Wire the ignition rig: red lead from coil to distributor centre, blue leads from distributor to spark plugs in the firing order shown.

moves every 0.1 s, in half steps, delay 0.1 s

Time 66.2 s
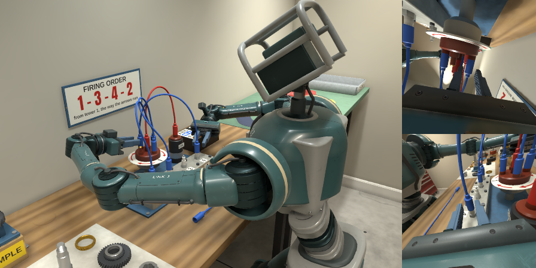C523 R499635536473525407404501528027e587612580 L443623519569525568429501571027e449610422

R524482515534504484500 L471466423473500524500e491434445
R524480506535504482503 L481464417471498525513
R523482499535504482500 L493466417470498527500
R521482495534504484500 L504468418471500525500
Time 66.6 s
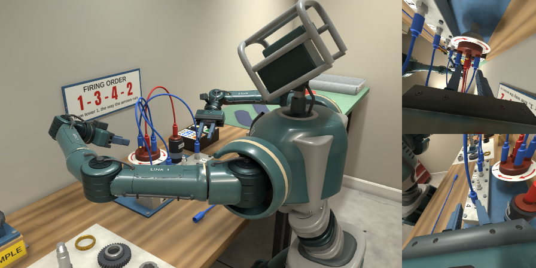C523 R503630539475551417405506532030e591602581 L437616502561551561428503569037e447597410

R522484494534504484500 L514474419471500525500
R522486494535504482500 L522478418471498525500
R523488492536504483500e497458496 L532482420471498525500
R523492492536504483500e496458495 L538490423471500525500e522466443
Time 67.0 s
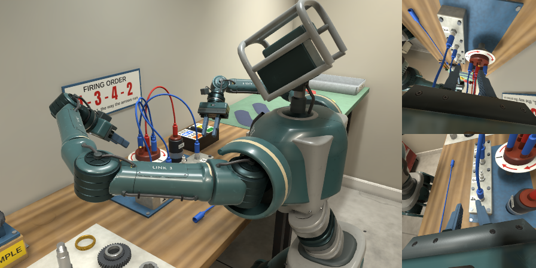C523 R508627538481573434407508537030e593594581 L441610484548574548426504567040e450587396

R524496493535504482500e496464495 L544496428471500525500
R525498495534504484500e489466494 L548500433471498525500
R527502496534504484500 L552508437471498525500
R528506499535504482500 L555514441471498523500
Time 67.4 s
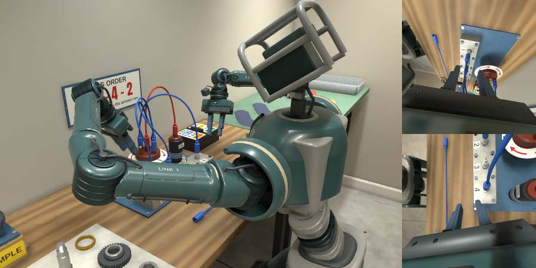C523 R513626536489589456410509542030e592586579 L451610469532590531424505565040e454580384

R530510503535504482500 L557522449471500523500
R532512504534504484500 L558528456471500525500
R534518505534504484500 L560534464471498525500
R535522507535504482500 L560538473470498522500
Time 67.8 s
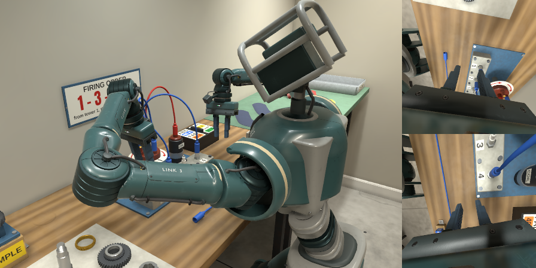C523 R520628537500598481412509547030e589580578 L463615458513599510422504563040e457578379

R537524511535504482500 L555544482470498522500e496468541
R541528513534504484500 L553550490471498525500
R544532515534504484500e485482494 L550554500471498525500
R546534516535504482500 L547558510471498523500
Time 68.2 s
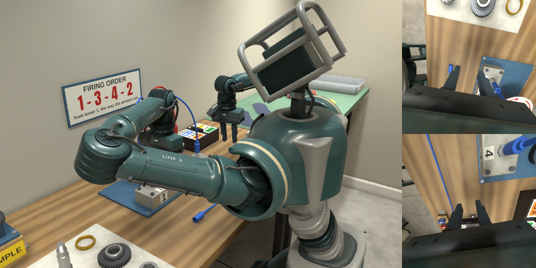C523 R529634539512599507415506552030e585576577 L475625455495599488421503561040e456571388

R550536518535504482500 L541560517471498523500
R551538519534504484500 L535560524471498523500
R553536520533504486500 L531558523473498524500
R552532517531504485500 L527552517475498521500
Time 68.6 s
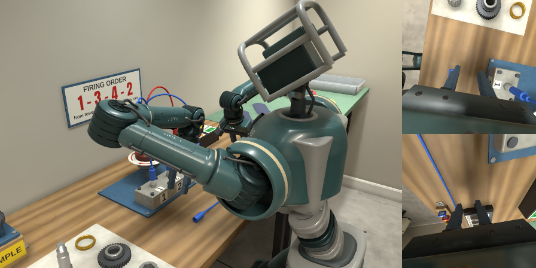C523 R540642543524592531417503555030e581574576 L483638459477591466419502559040e455566414

R545522513526504487500e474496493 L523536503479498518500
R534512509519504490500e477486488 L518522492483500514500
R519504503512502495500e486486492 L512510491492500507500
hold
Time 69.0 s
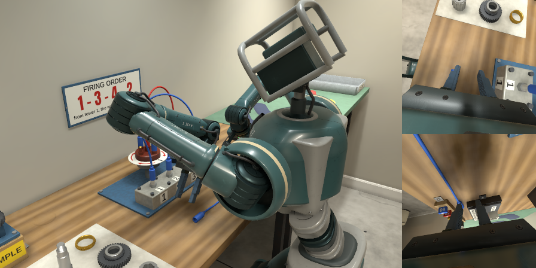C523 R549646546533582546418500558030e576573574 L488645459467582453419500558040e459567435

R500500500 L500500500500500500500
hold
B499499500
B493495499
B483488499
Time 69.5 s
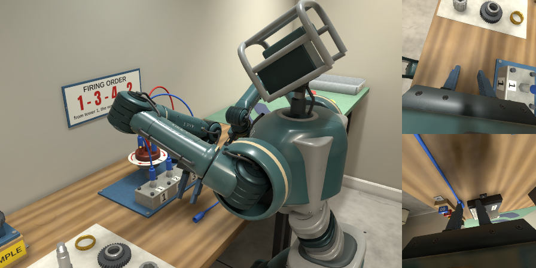C523 R549646546533582547418500558030e575573574 L488645459467582453418500558040e460567436

B475482498
B476483498
B486490499
hold
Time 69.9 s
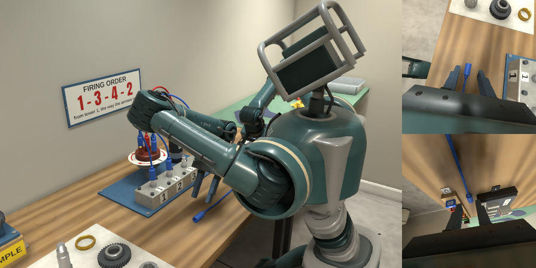C523 R562646546533582546419499558030e587573574 L500644459466582453419500558040e470567437

hold
hold
hold
hold
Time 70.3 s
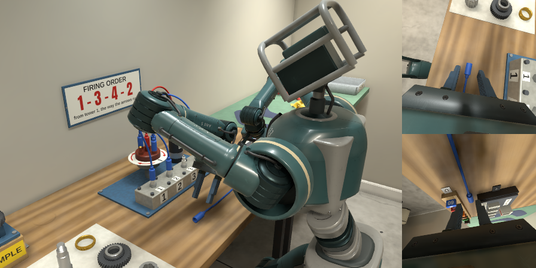C523 R561646546533582547419500558030e588573574 L500645459466582453419500558040e471567437

L490530490
L480558482
L484562484
L493552492
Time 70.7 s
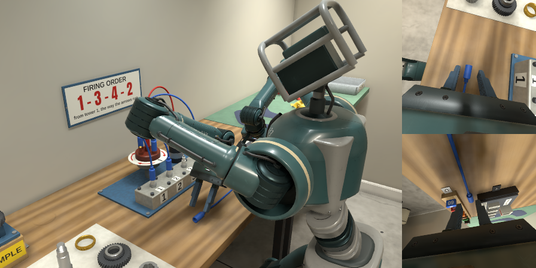C523 R561646546533582547419500558030e588573574 L497652457467582453419500558040e469571436

L499532497
L500514500
hold
L500502500
